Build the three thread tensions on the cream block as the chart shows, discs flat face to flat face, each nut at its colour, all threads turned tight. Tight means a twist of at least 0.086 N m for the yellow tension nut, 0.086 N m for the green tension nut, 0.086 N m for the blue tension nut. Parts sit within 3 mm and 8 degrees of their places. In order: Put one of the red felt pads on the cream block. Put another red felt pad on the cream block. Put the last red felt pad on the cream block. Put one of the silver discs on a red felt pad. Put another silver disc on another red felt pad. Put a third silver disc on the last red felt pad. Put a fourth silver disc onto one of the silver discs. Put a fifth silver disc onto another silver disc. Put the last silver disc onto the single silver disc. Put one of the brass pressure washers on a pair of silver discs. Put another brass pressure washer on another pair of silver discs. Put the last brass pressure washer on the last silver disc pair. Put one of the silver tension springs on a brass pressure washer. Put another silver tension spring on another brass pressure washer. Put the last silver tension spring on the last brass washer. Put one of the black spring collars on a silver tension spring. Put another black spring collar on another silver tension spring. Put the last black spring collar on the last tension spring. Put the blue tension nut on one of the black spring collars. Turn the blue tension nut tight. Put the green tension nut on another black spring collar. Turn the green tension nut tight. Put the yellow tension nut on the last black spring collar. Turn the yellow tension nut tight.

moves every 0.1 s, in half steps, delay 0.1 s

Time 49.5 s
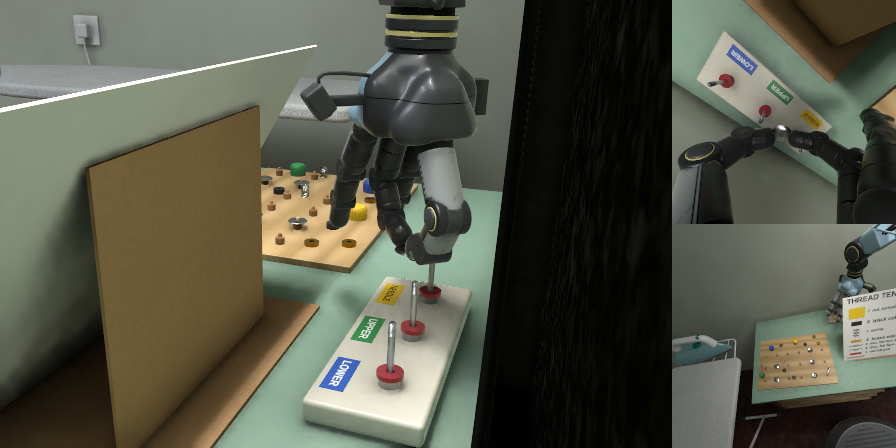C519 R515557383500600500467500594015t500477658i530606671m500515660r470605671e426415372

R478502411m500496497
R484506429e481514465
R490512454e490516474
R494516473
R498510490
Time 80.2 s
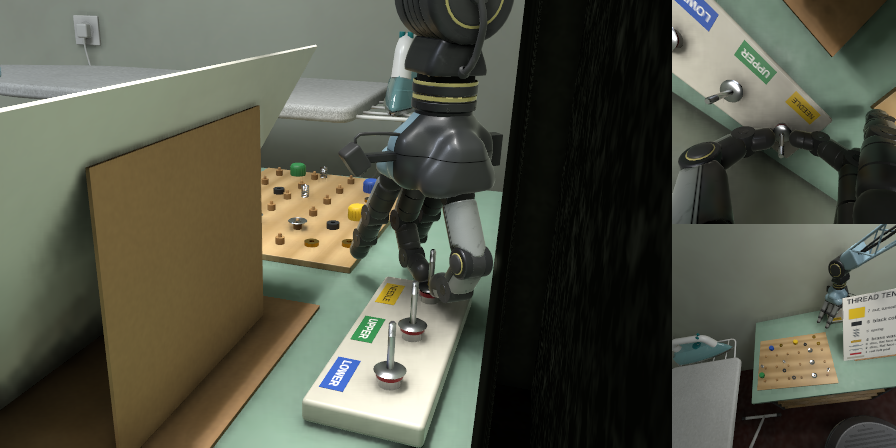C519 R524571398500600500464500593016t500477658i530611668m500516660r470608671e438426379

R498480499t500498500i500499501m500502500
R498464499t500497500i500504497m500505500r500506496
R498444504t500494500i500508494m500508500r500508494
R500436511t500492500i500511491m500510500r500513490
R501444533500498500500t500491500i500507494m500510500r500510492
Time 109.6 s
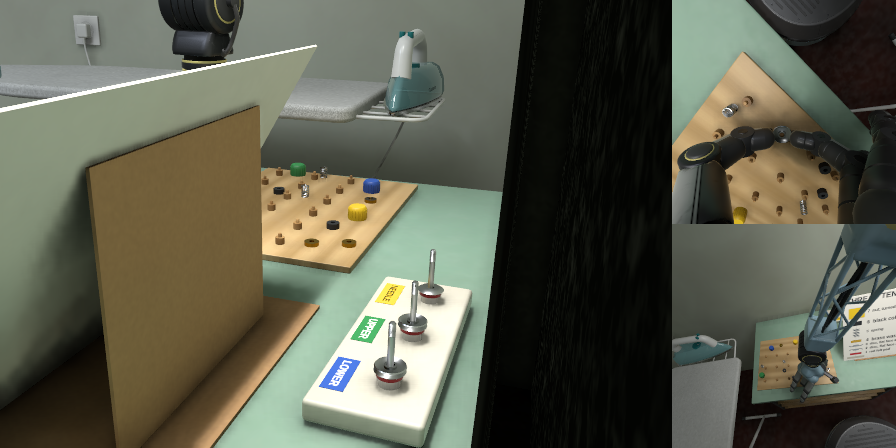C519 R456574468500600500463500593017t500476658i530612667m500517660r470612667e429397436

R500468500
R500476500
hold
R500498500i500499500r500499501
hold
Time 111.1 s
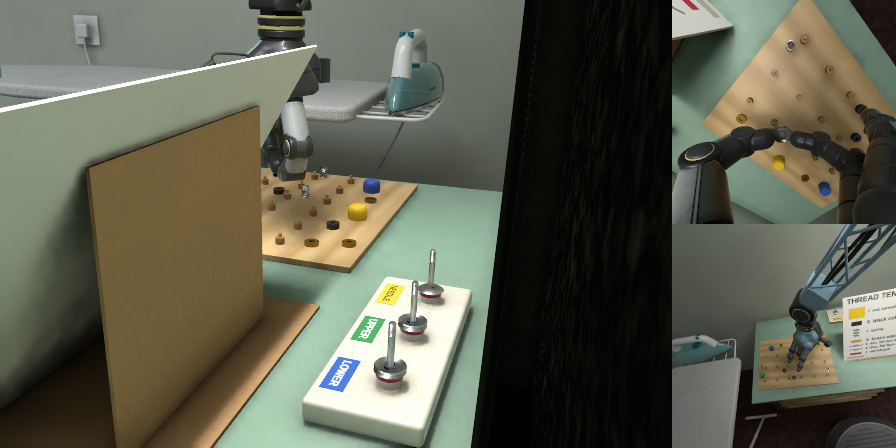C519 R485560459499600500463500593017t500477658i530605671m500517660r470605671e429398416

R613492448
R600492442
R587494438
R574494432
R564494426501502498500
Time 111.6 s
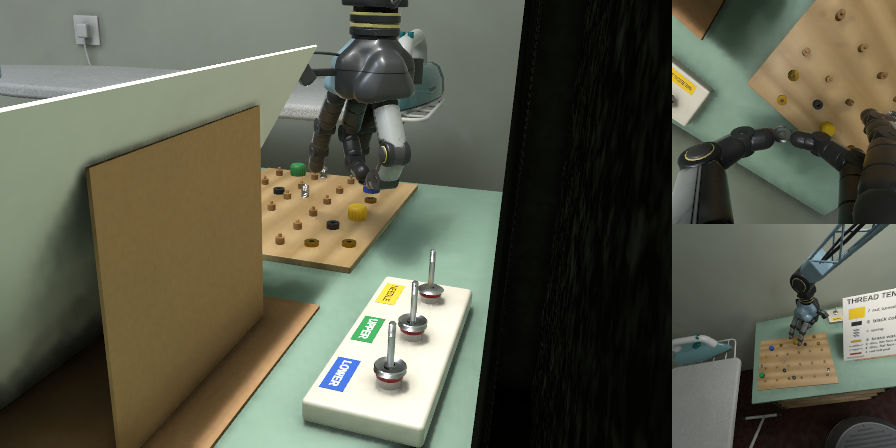C519 R512558444499600500463500593017t500477658i530605671m500517660r470605671e437409405

R549494419e504524451
R535494413e498520451
R521494404e489512451
R511494397e483508449
R505496395e482506448
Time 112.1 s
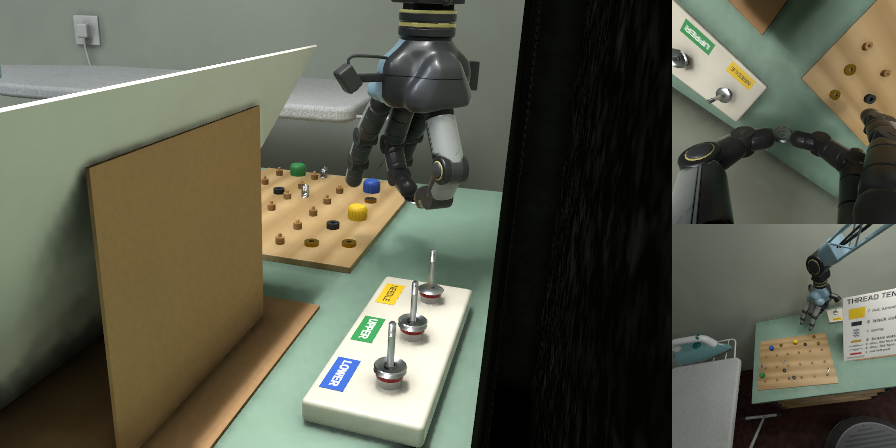C519 R523557421500600500464499593017t500477658i530605671m500517660r470605671e437415393

R502498402e484508453
R501502419e489510462
R503506435e492510470
R501512459e499512482
R499516478e502510490
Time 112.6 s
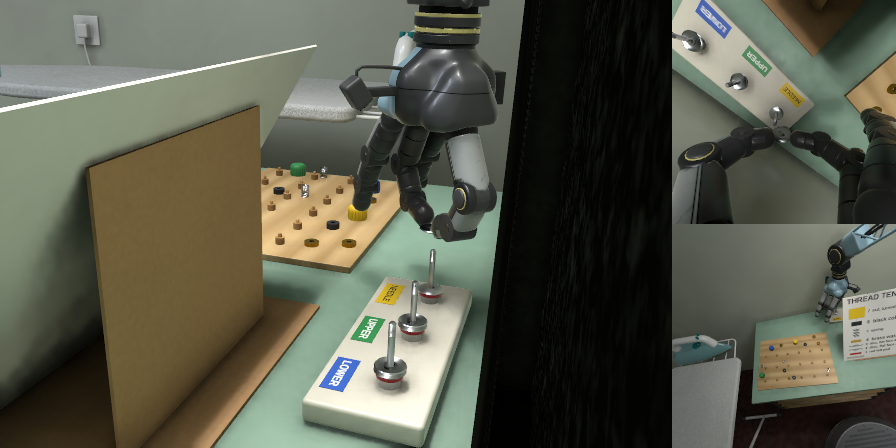C519 R524557399500600501464499593017t500477658i530605671m500517660r470605671e433418381

R500510491e503506497
Re502502501
hold
hold
R500500500
R500504500
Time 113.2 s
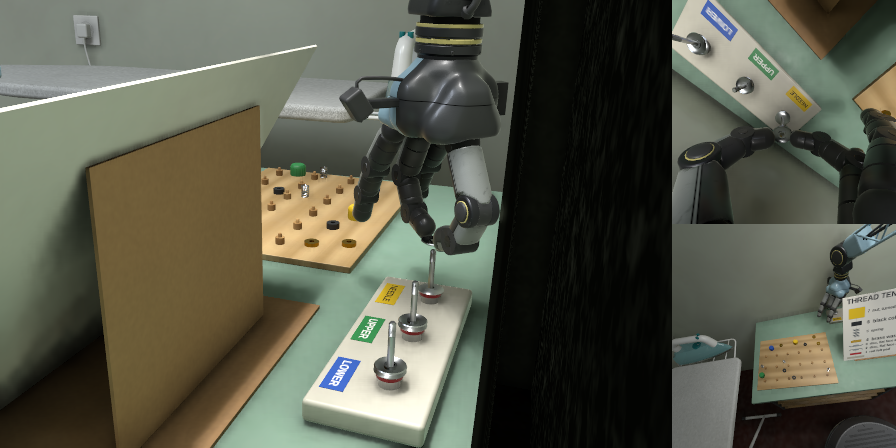C519 R524559397500600500464500593017t500477658i530605671m500517660r470605671e433419380

R500506500
R500506500
R500506500
hold
R500504500
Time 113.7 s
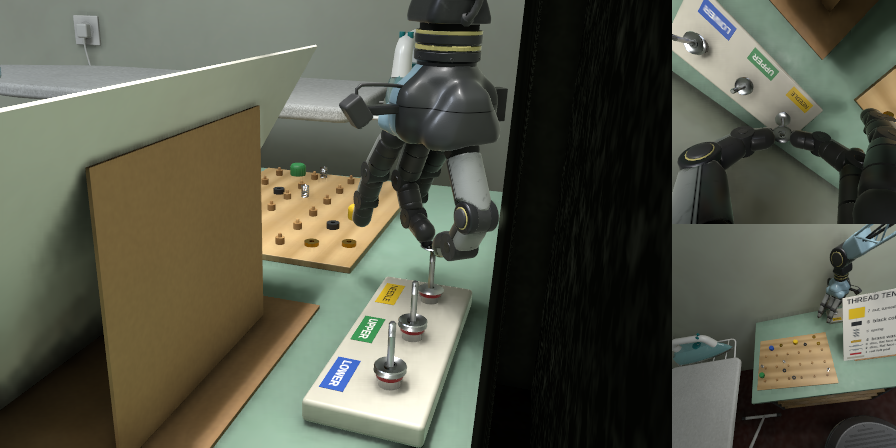C519 R524561397500600500464500593017t500477658i530605671m500517660r470605671e434420380

R500502500
R500504500
R502504501
R500506500
R500508500
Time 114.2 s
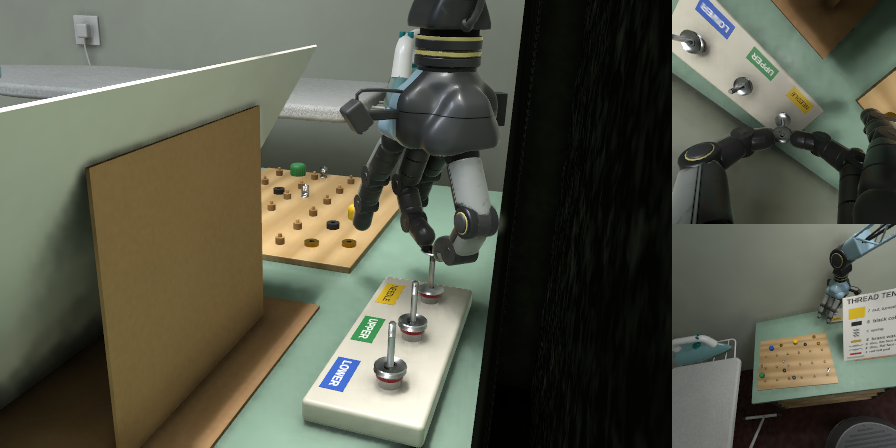C519 R524562397500600500464500593017t500477658i530605671m500517660r470605671e434420380

R500510500
R500510500
R500510500
R500510500
R500500500
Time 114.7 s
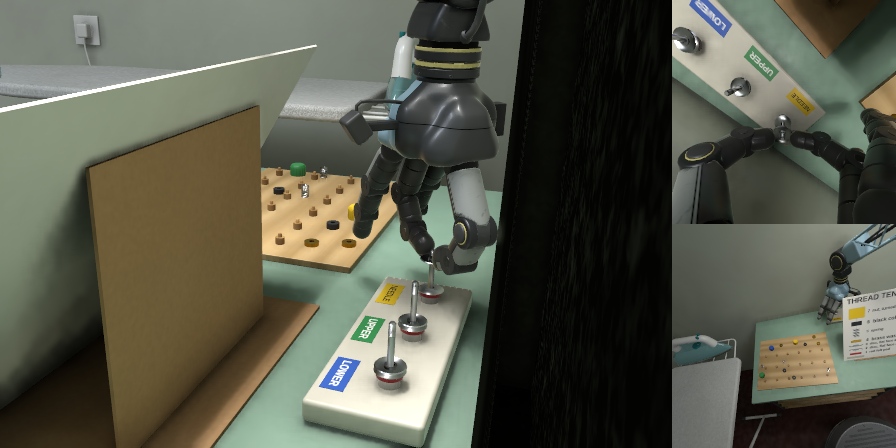C519 R524564397500600500464500593017t500477658i530605671m500517660r470605671e435422380

hold
hold
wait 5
R500502500
R500506500
R500508500
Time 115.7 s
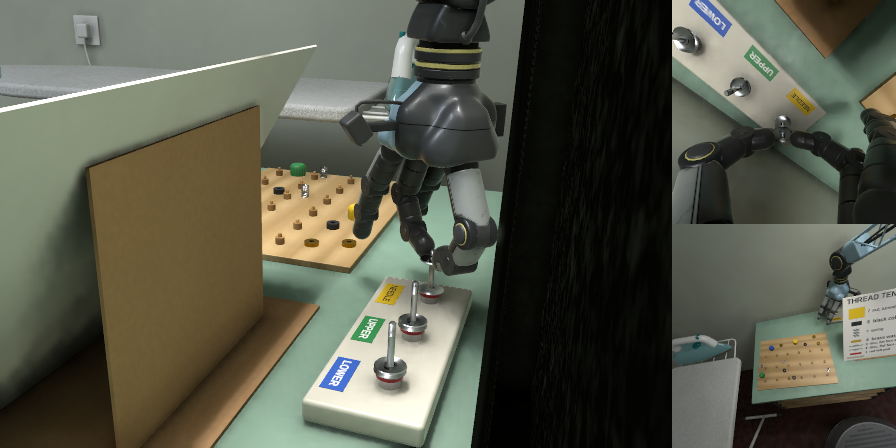C519 R524564397500600500464500593017t500477658i530605671m500517660r470605671e435422380

R500510500
R500510500
R500510500
R500510500
R500510500
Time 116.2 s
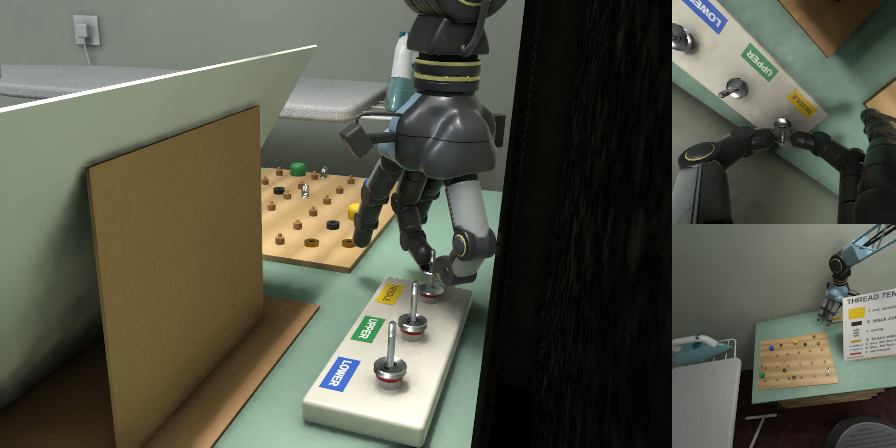C519 R524567397500600500464500593017t500477658i530605671m500517660r470605671e436423380

R500510500
R498510499
R500510500
R500510500
R500508500
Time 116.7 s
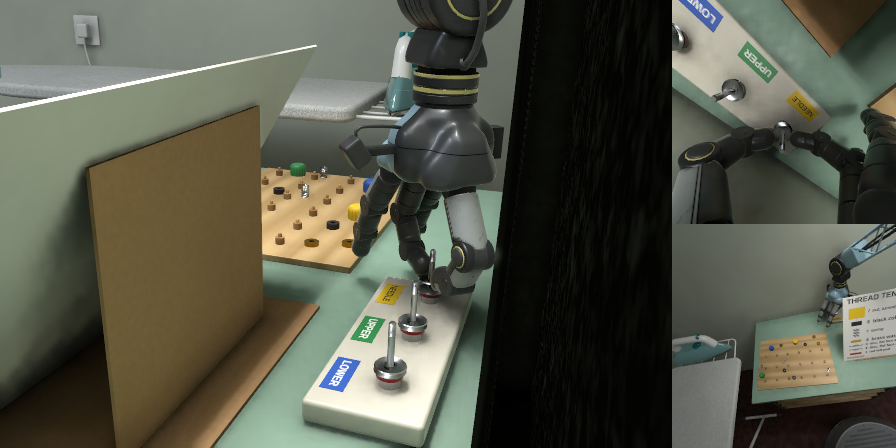C519 R524570397500600500464500593017t500477658i530605671m500517660r470605671e437425379

hold
R500502500
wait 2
Rt500502499
R500498500t500501499m500498499
Rt500499500m500501500
R500496500
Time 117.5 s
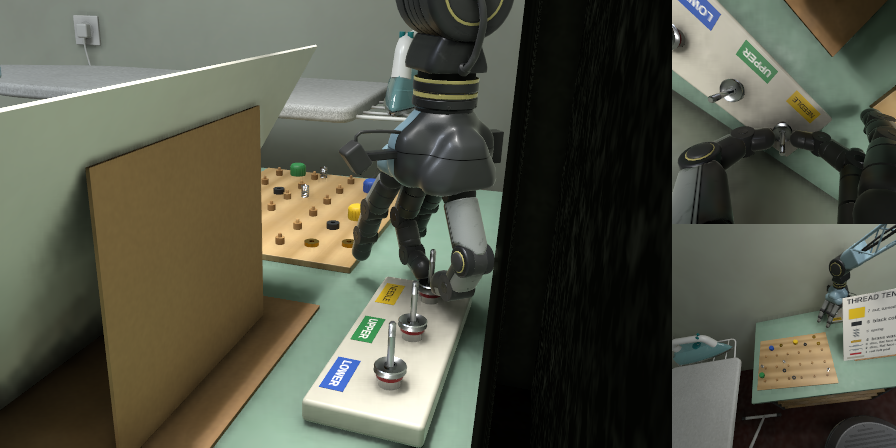C519 R524570397500600500464500593017t500477658i530605671m500517660r470605671e438426379

R500494500
R500482500t500497500i500505497m500504500r500506497
R499468502t500494500i500512493m500507500r500512492
R499452502t500492500i500513491m500509500r500514490
R499442506t500495500i500511491m500507500r500512491
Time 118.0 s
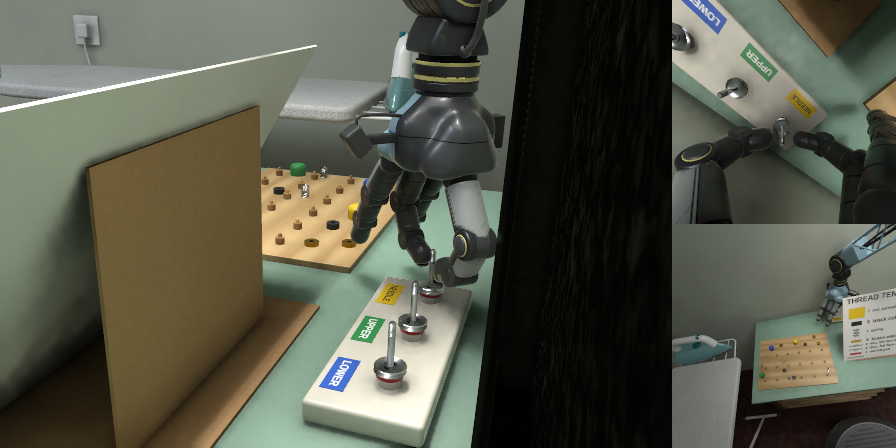C519 R524566398500600500464500593027t500473658i530615665m500523660r470613666e436423380

R498450523499500502500i500505496r500508493
R497464545r500504496
R496486573499498502500r500502498
R494500592500496500500i500505496
R491514608500496500500i500504496r500501499
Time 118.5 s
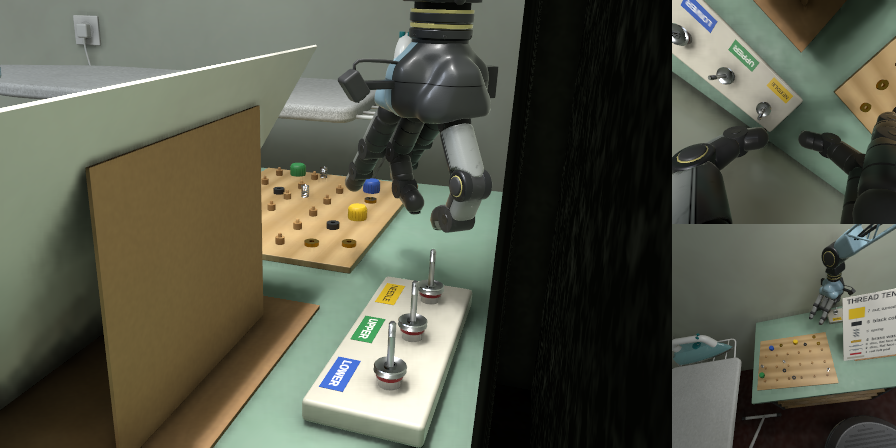C519 R523556409500600500463500593036t500469658i530621660m500528660r470624657e434416385

R486522614500496500500
R471526608500494500500
R459524591
R445522569500496500500
R438522551
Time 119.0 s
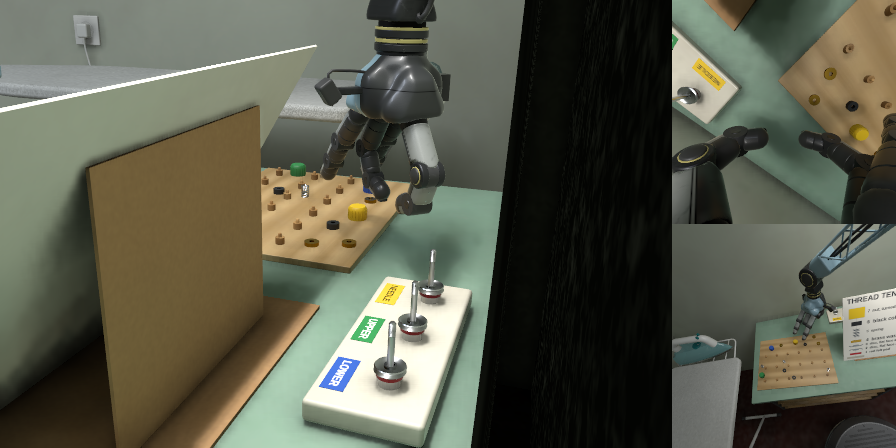C519 R516562436500600499460500591036t500469658i530624657m500528660r470624657e439414399

R445526535502498501500
R459532523
R477532512
R489526504
R496514498
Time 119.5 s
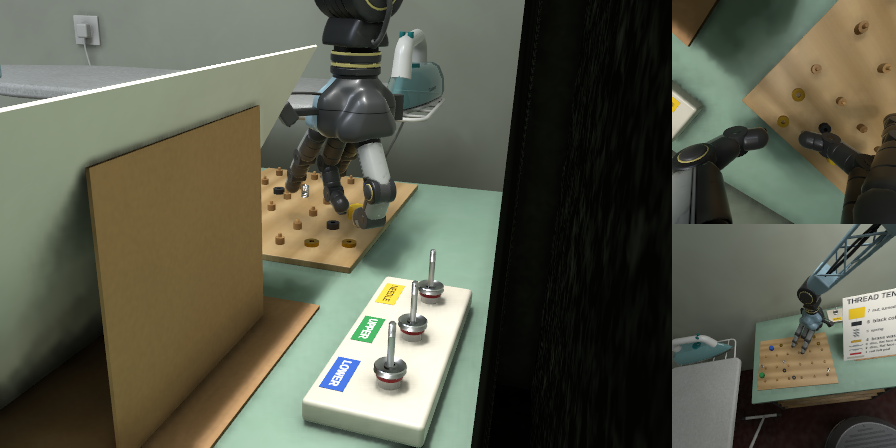C519 R505570443500600500458500591036t500469658i530624657m500528660r470624657e439412405

hold
hold
hold
R499510502t500502500m500498500
R499520502t500505500m500495500
R499526502t500505500
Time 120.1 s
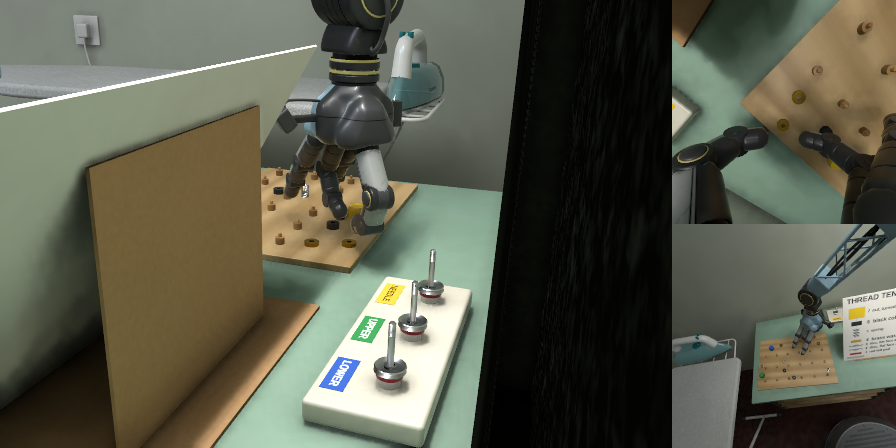C519 R504572443500600500458500591035t500469658i530624657m500528660r470624657e440414405

R500522500t500504500m500495500
R500516500t500503500m500495500
R500510500t500503500m500495500
Rt500503500m500495500
Rt500504500m500495500
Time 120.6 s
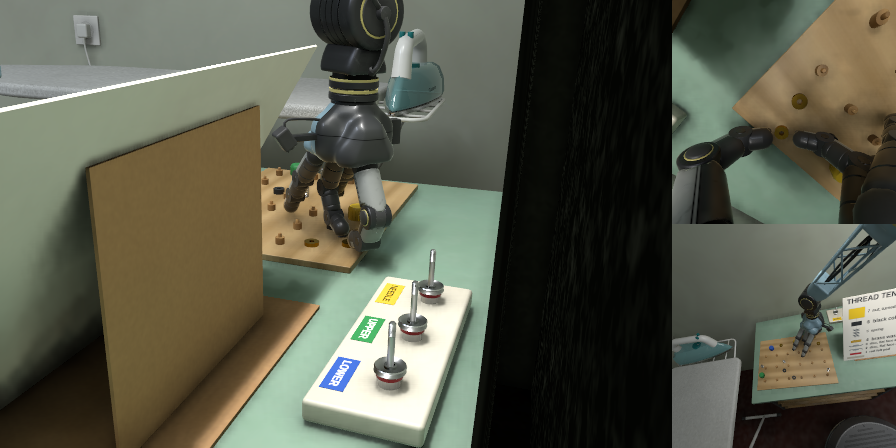C519 R504577443499600500458500591022t500475658i530624657m500520660r470624657e442417406

Rt500504500m500495500
Rt500504499m500495500
Rt500504499m500495500
R500500500t500504500m500495500
Rt500500499m500498499
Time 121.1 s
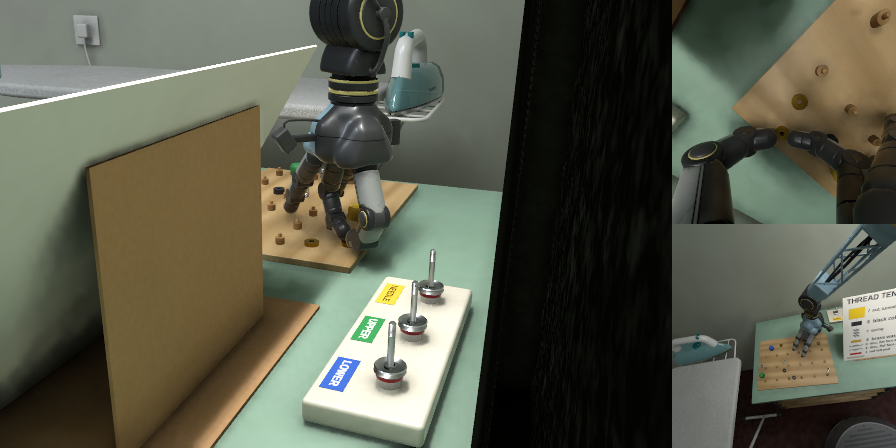C519 R504577443500600500458500591010t500479658i530624657m500513660r470624657e442417406

Rt500502498i500495504m500496497r500497503
R500498500i500493506r500495505
R500492500t500504499i500492506m500495498r500493506
R500480500i500492506r500492506
R500472500i500492506r500492506
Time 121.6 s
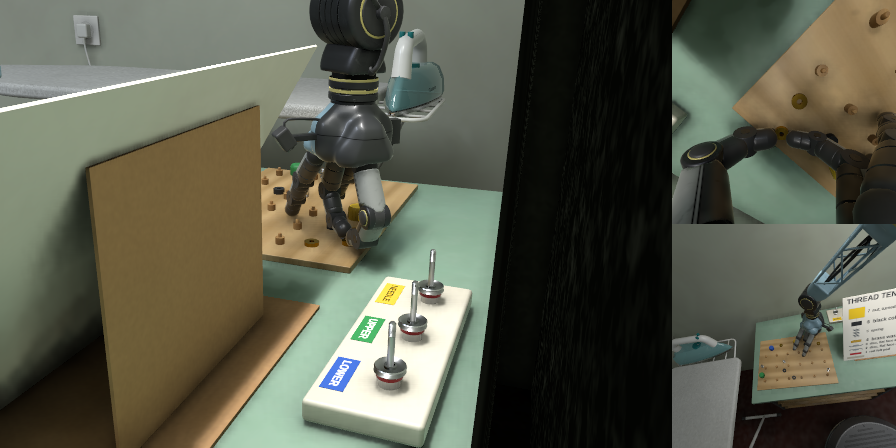C519 R504576443500600500458500591010t500479658i530618662m500513660r470620661e442416406

R498470499t500503498i500494504r500492506
R498472499i500493504r500492505e487486490
R500482500i500494504
hold
R500500500r500498501
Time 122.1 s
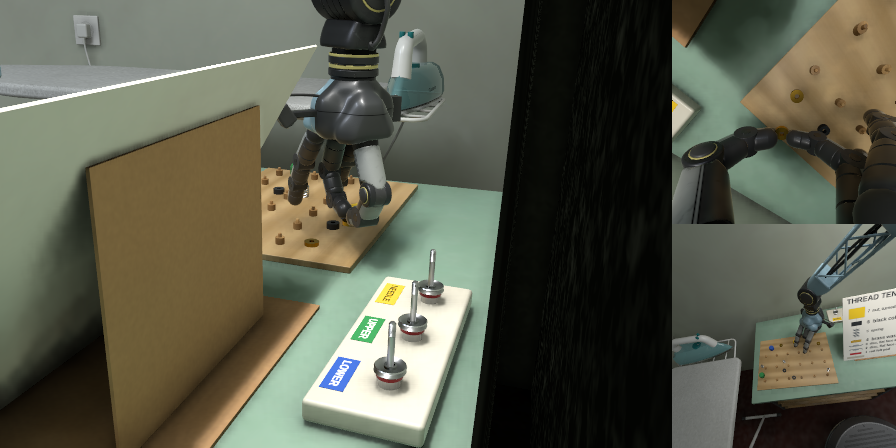C519 R504569443500600500458500591010t500480658i530607669m500513661r470607670e439413404

hold
R501496498
R504484495
R513470490
R532464477
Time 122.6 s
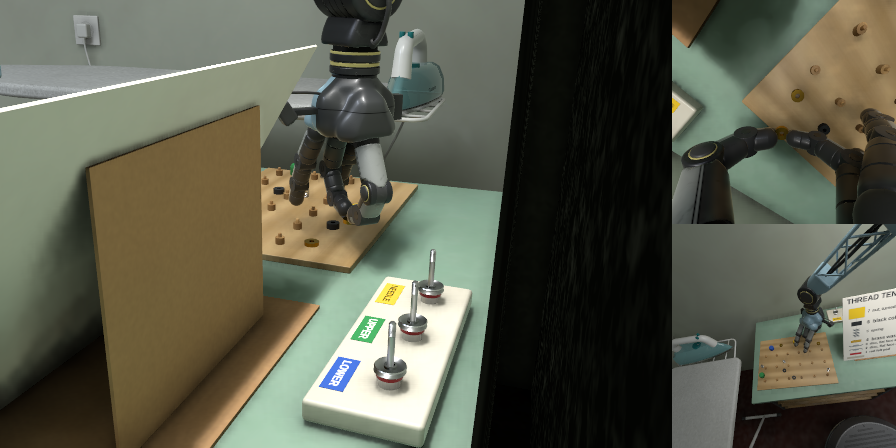C519 R505568443500600500458500591010t500480658i530605671m500513661r470606670e438412404

R551468464
R560480450
R556490439500502500500
R541492424
R525490404500504500500
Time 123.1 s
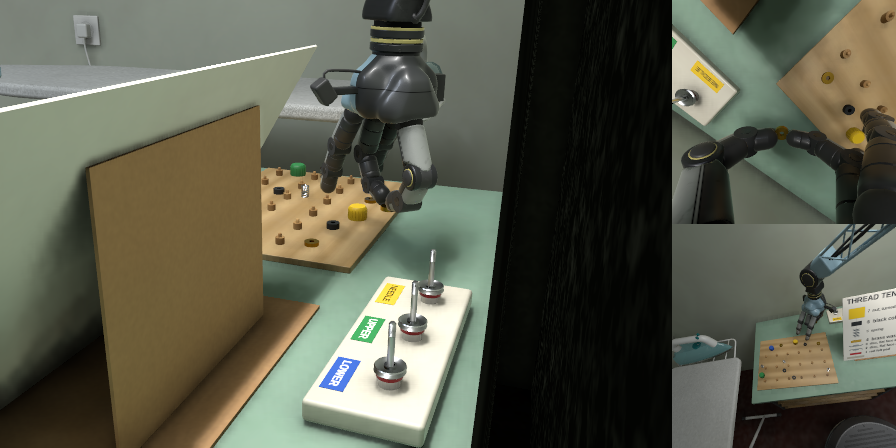C519 R517562432499600500459500591010t500480658i530605671m500513661r470606670e438415397

R508488385
R495488373499504497500
R484486370499504497500
R477486371500504500500
R474488372500504500500e458498433
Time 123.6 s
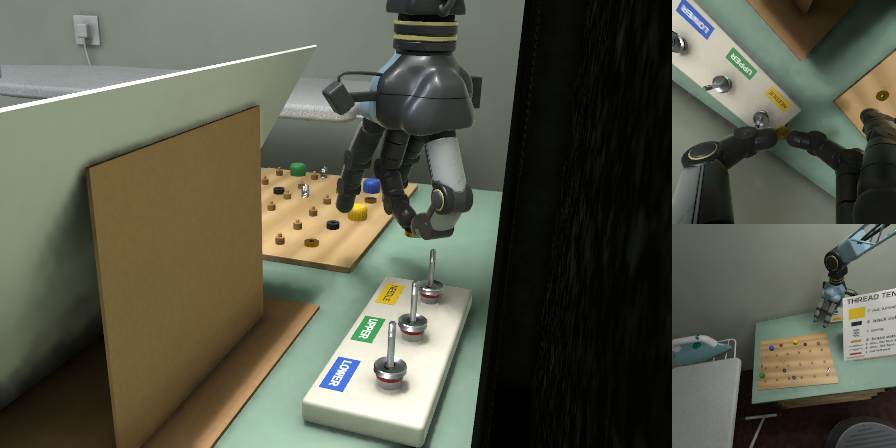C519 R519558402500600500462500592010t500480658i530605671m500513661r470606670e432415382

R473488374
R474490383500502500500
R477494395499502502500
R479500414
R484506434
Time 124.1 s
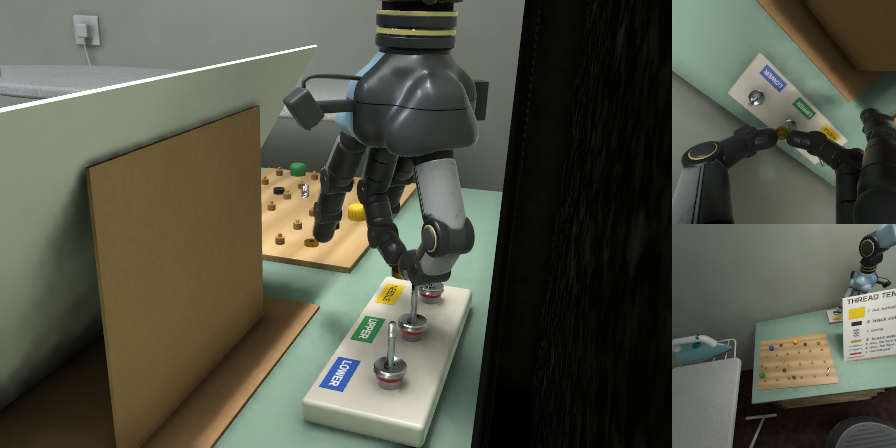C519 R513556371500600500464500593010t500480658i530605671m500513661r470606670e421415367

R489512456
R495516476
R500510491
R499504497
hold
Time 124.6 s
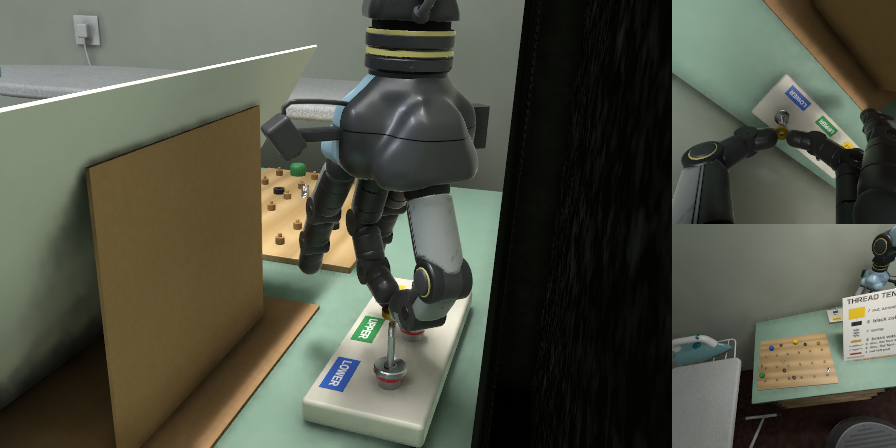C519 R511558360499600500464500593010t500480658i530605671m500513661r470606670e419418362

R499500502
hold
hold
hold
R501498503
hold
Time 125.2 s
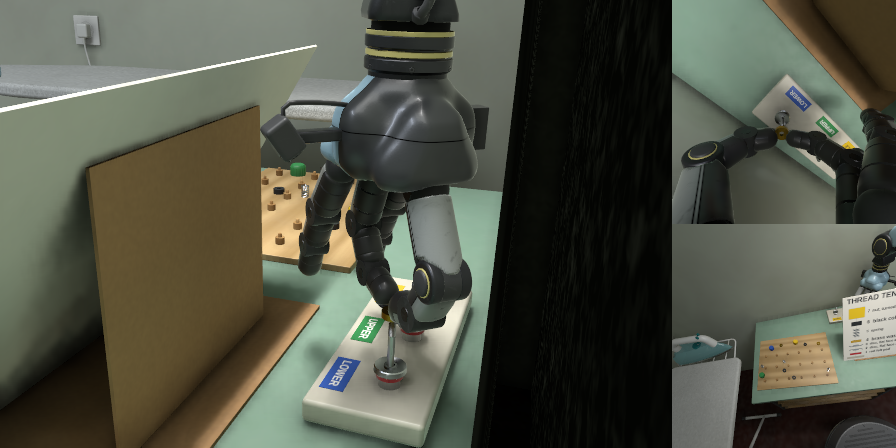C519 R510559360500600500464500593010t500480658i530605671m500513661r470606670e419418362

hold
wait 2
R500504500
R501508498
R501508498
R500506500
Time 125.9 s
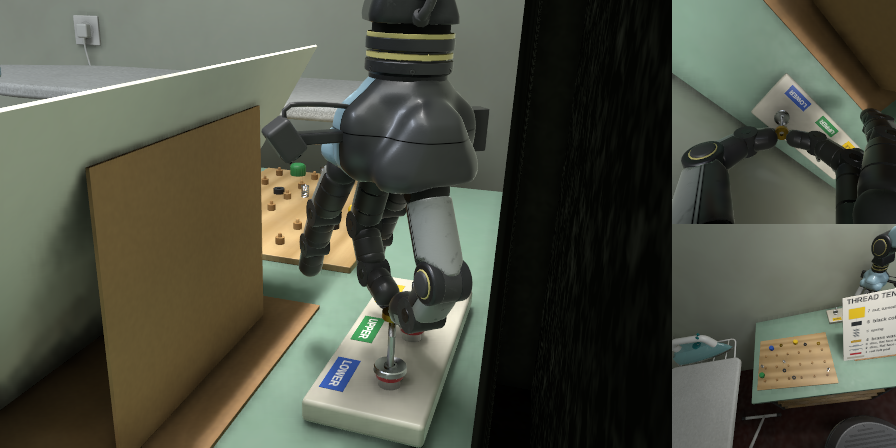C519 R511559360500600500464500593010t500480658i530605671m500513661r470606670e420418362

R499504502
R499504502
R500504500
R500504500
R500506500
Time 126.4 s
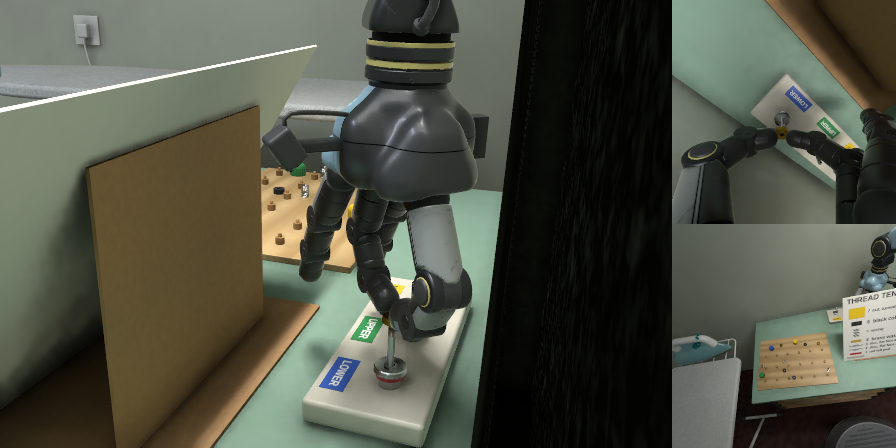C519 R511560360499600500464500593010t500480658i530605671m500513661r470606670e420419362

R500506500
R502508501
R502510501
R502512501
R500512500
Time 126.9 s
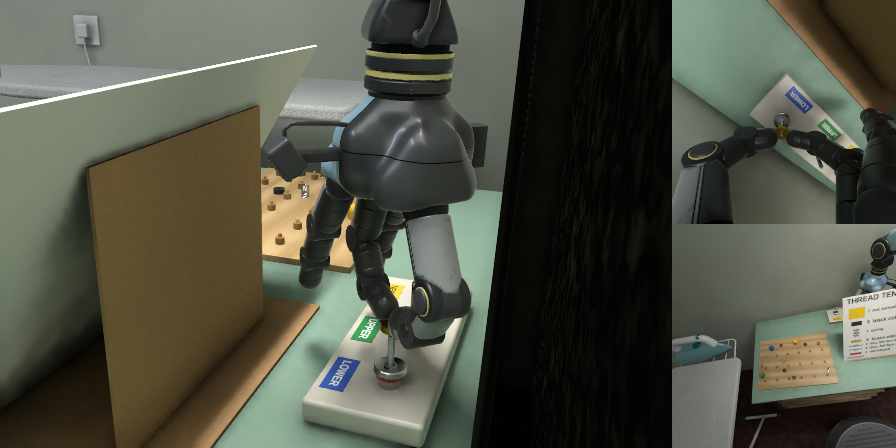C519 R511562360499600500464500593010t500480658i530605671m500513661r470606670e421420362

R500512500
R500512500
R500512500
R500512500
R500512500
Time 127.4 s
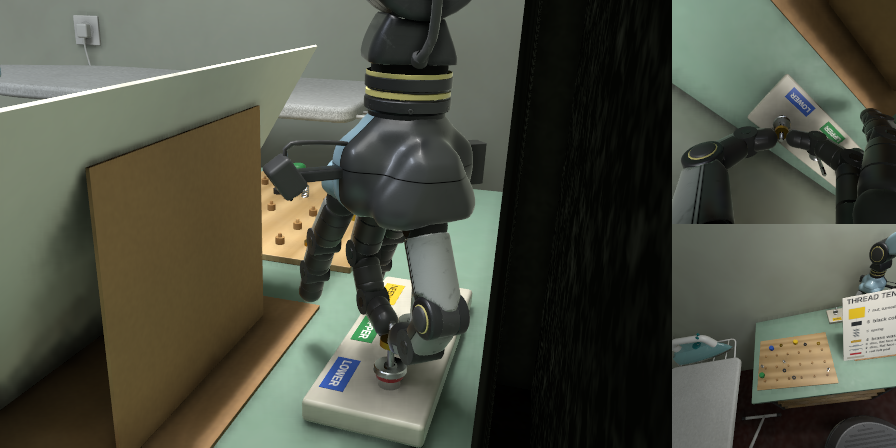C519 R511565360500600500464500593010t500480658i530605671m500513661r470606670e422421361

R500510500
R500510500
R500512500
R500510500
R500506500
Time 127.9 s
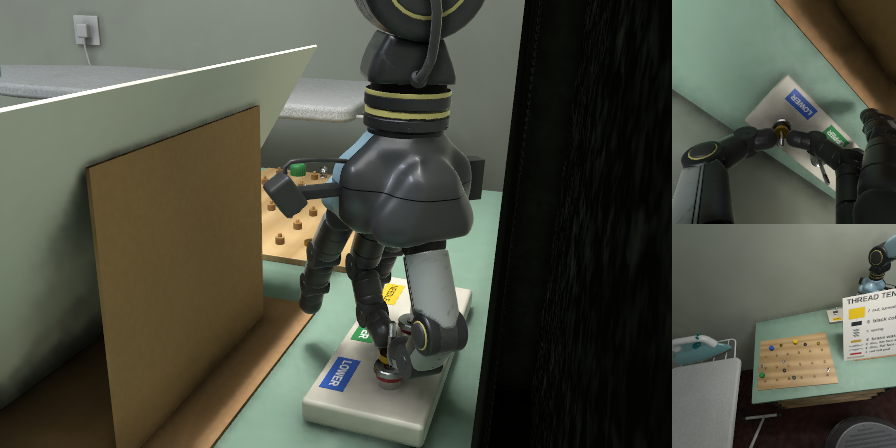C519 R511569360499600500464500593010t500480658i530605671m500513661r470606670e423423361

hold
hold
hold
Rt500502499m500496497
R500498500t500501500m500499499
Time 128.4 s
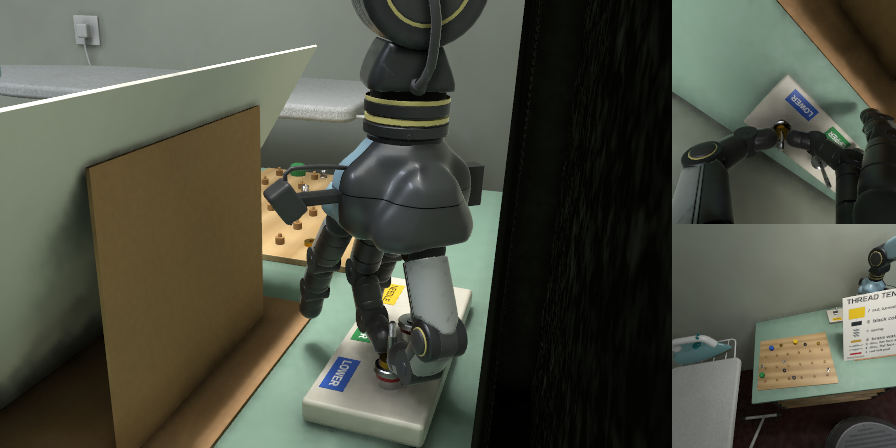C519 R511569360500600500464500593010t500480658i530605671m500513661r470606670e424424361

Rt500499500m500501500
R500494500
R500482500t500498500m500502500
R499466502t500496500i500509494m500506500r500508495
R500452504t500494500i500514491m500509500r500513492
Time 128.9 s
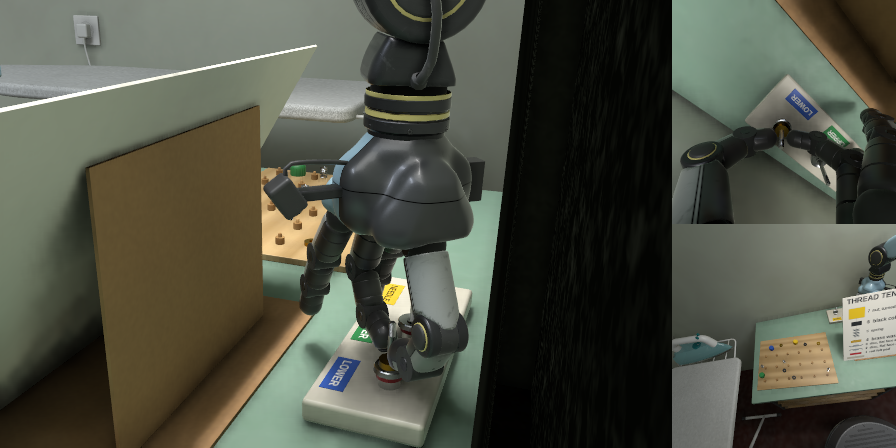C519 R511568360500600500464500593011t500479658i530605671m500514661r470606670e423423361

R501446512t500491501i500514490m500511500r500513491
R507452534t500491501i500510492m500510500r500510492
R511466560500502500500t500494500
R516484586t500498499r500506495
R518500607500504500500t500500499i500505496r500503497e528492545
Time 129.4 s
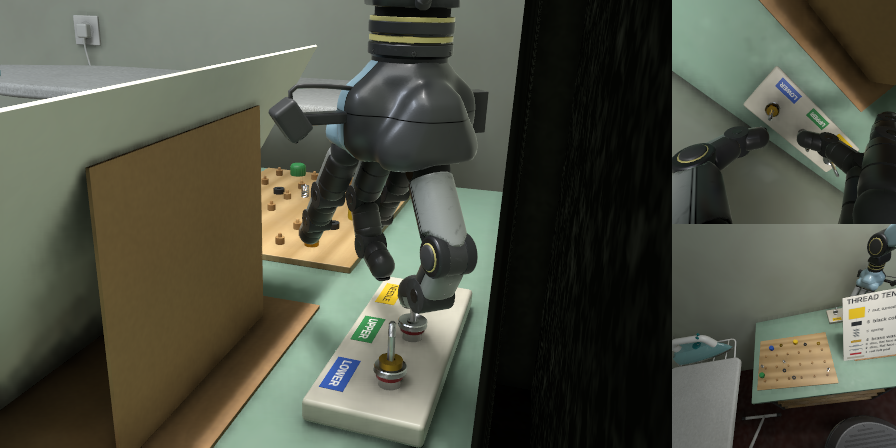C519 R512556367500600500465500594035t500469659i530620661m500527660r470619662e421415366

R521510619500508500500i500505496r500505496
R524512623500512500500i500503497
R523514624500516500500
R524516623500516500500i500502498
R524514618500516500500
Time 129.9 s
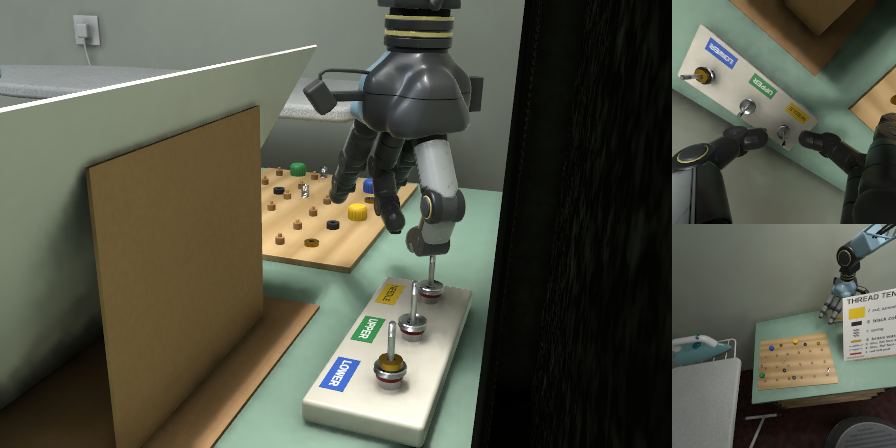C519 R517558398500600500473500596036t500469658i530622659m500528661r470624658e430414381

R524512612501516498500
R523512596501514498500
R521510580500512500500
R520508564502510501500
R510506551503508499500
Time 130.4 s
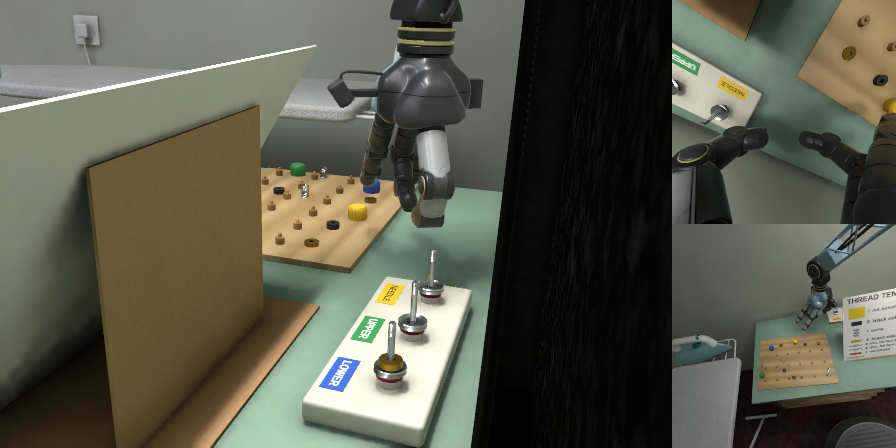C519 R522561423500600499486501599036t500469658i530623659m500528661r470624657e440416398

R486504540501506498500
R459504538500506500500
R428506538500508500500
R408508533500510500500
R404508529500508500500
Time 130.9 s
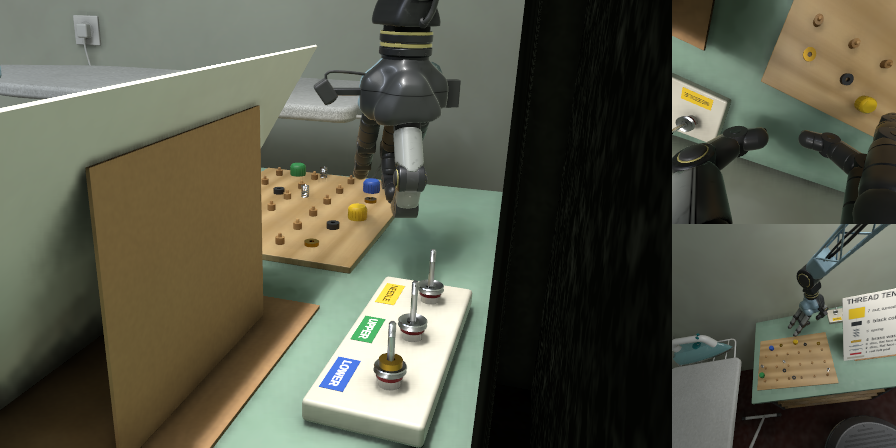C519 R516563437500600500494500600036t500469658i530623659m500528661r470624657e439413405

R410512525500506500500
R426520517
R443526514
R467528509
R485524504
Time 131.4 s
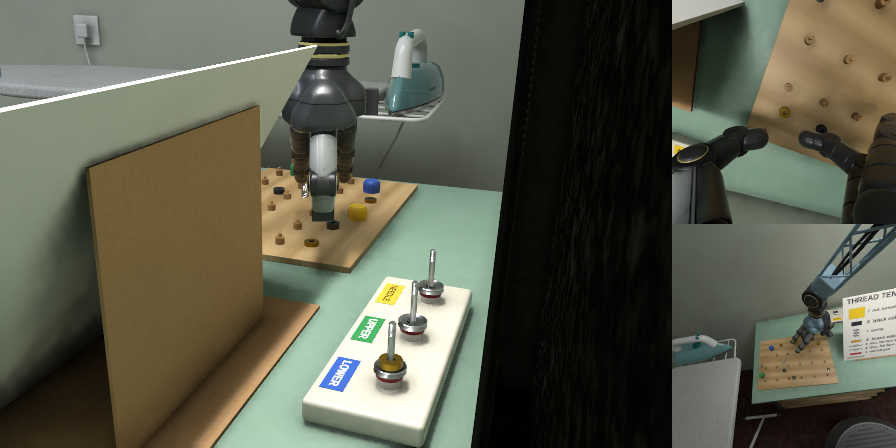C519 R495567442501600500499500600036t500469658i530623659m500528661r470624657e434404412

R496514500
hold
hold
hold
R498510499t500504500i500502498m500496499
R498522499t500505500m500494499
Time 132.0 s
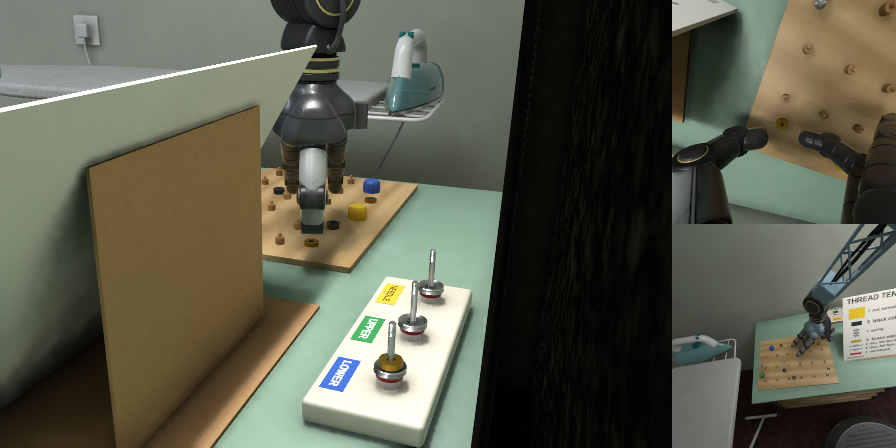C519 R493571443500600500499500600036t500469658i530623659m500528661r470624657e435405412

R498528499t500505500m500495500
R500524500i500502498m500495500
R500516500t500503500m500495500
R500510500t500503500m500495500
Rt500504500m500495500
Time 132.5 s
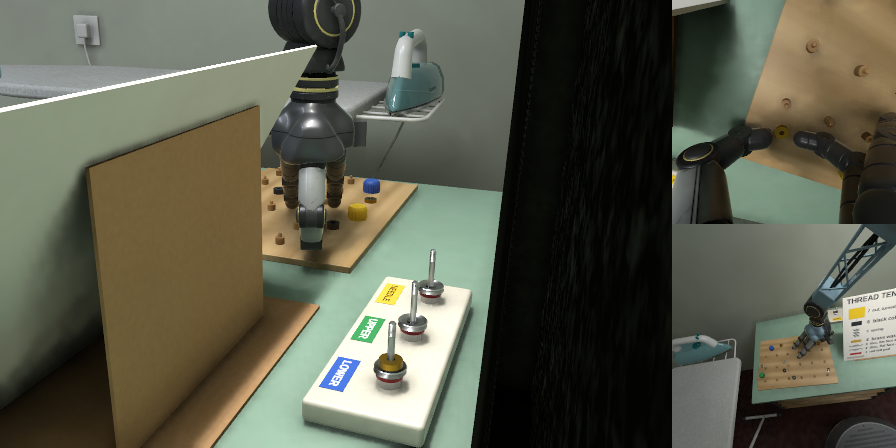C519 R493576443500600500499500600024t500474658i530622659m500522660r470624657e438409413

Rt500504500m500495500
Rt500504500m500495500
Rt500504500m500495500
Rt500504499m500495500
Rt500500499m500499499
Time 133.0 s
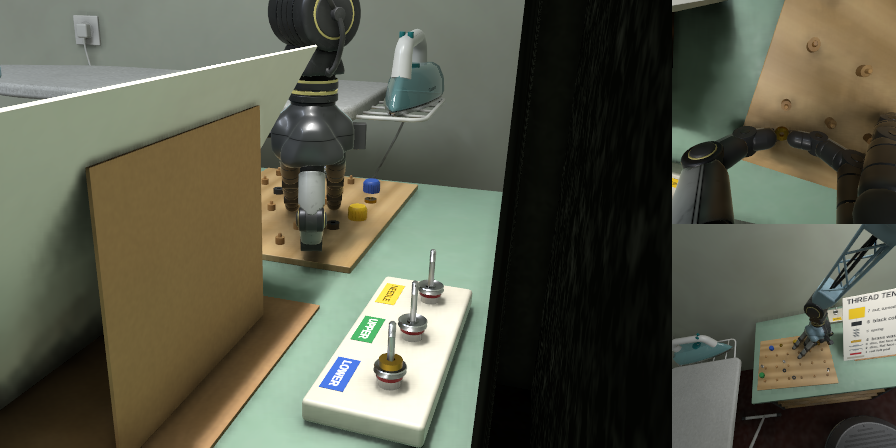C519 R493577443500600500499500600011t500479658i530622660m500514660r470624657e439409414

Rt500502498i500501499m500496497r500498502
Ri500498502r500494505
R500496500t500503498i500496503m500495498r500493506
R500490500i500495504r500493505
R500482500r500493505
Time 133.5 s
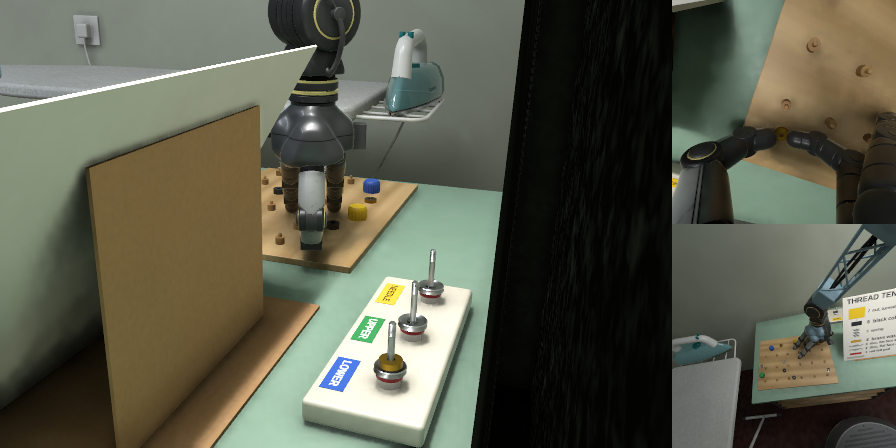C519 R493577443500600500499500600011t500479658i530619662m500513660r470619662e438409414

R500474500i500495504r500494505
R500468500t500503499r500492505
R498470499i500498501r500496503
R500482500r500501499
R500494500
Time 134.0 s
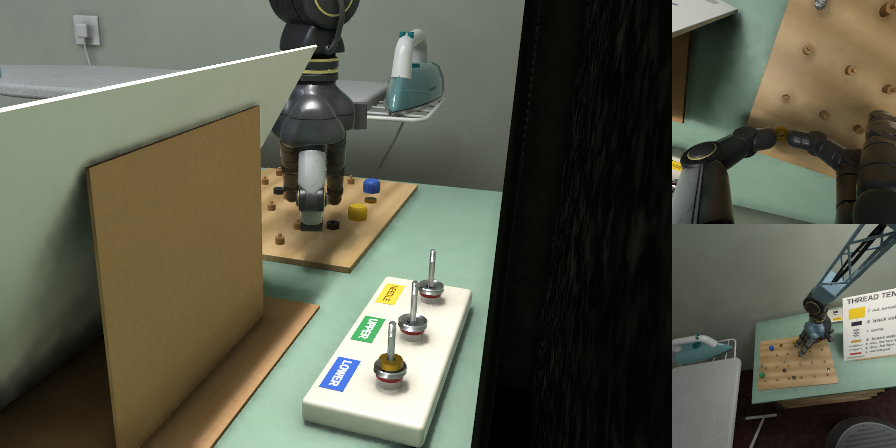C519 R493570443500600500499500600011t500479658i530612667m500513660r470607671e435405413

Ri500497502
Ri500495503
hold
Ri500496502
R503492497
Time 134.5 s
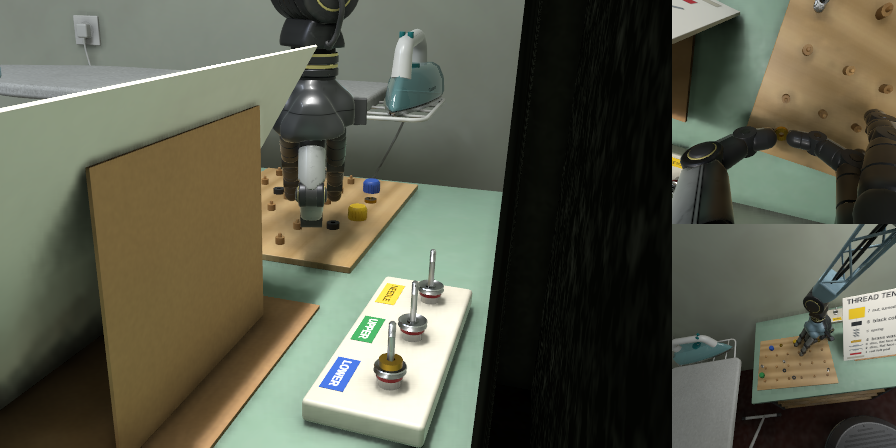C519 R493570443500600500499500600011t500479658i530608669m500513660r470609669e434405412

R509476495500498500500
R524466485
R548466471500496500500
R571474459500492500500
R587484453502490501500
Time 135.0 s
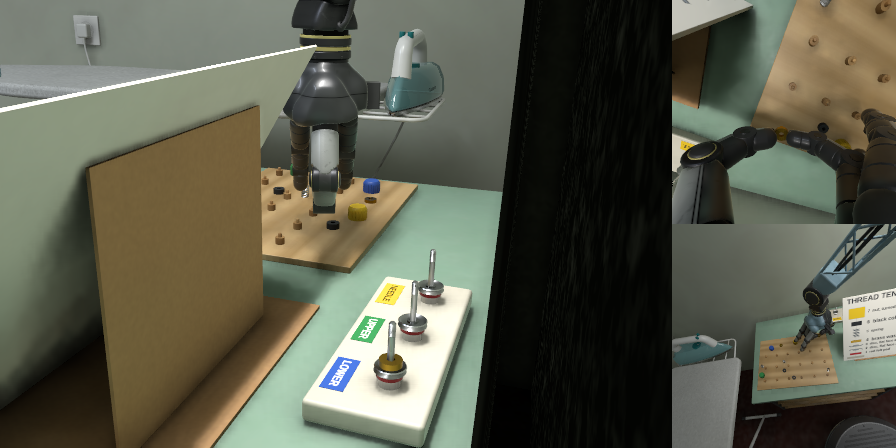C519 R498564440500600500497500600011t500479658i530606670m500513660r470609669e433404409

R587490458500488500500e525546459
R577494469500490500500
R561494472500490500500
R546492461500490500500
R529492436499488497500
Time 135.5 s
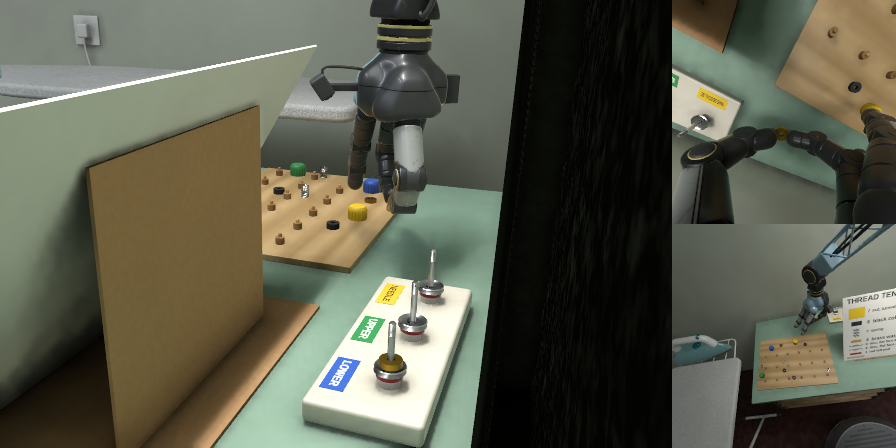C519 R519561430499600500487500599010t500479658i530606670m500513660r470609669e438414400

R510490408499486497500
R496486386500484500500
R487486373500484500500
R481488375500484500500
R479490385500486500500
